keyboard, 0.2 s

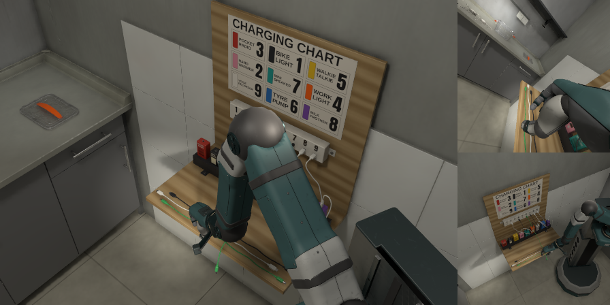R -89 1031 811, -11 97 21, -49 -24 84, 14, tips 15 26 124, 15 68 126, 6 43 74. Base. Camera 1989, 0 67 74, 100 0 0

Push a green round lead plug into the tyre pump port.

> d5 f37 s16 i3 q9 l8
